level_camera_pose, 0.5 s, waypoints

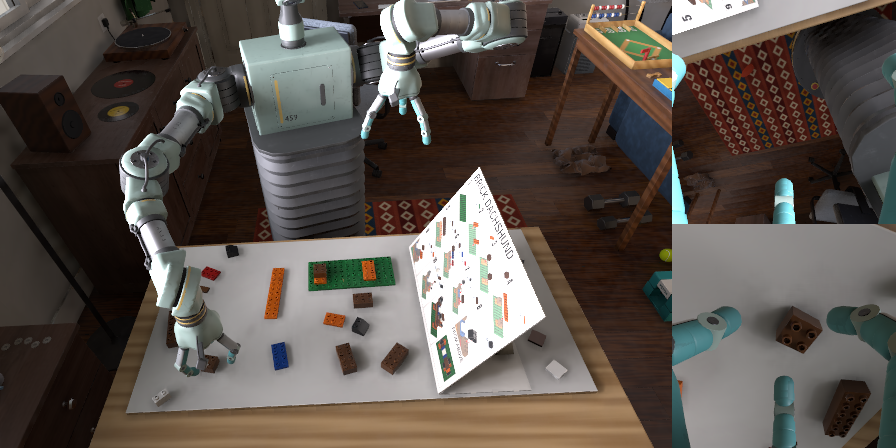R -315 843 499, 0 100 0, -98 0 20, 70, tips 0 -43 145, 37 22 145, -37 22 146. L 117 553 919, 0 100 0, -96 0 -27, 142, tips 0 82 147, 71 -41 147, -71 -41 147. Base. Camera 906, -4 68 73, 100 5 0
R421711375500600500402500520070t500500500i500500500m500500500 L529638480500600500404500473142t500500500i500500500m500500500 B500500500

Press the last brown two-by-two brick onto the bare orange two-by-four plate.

R421714375500600500402500520069
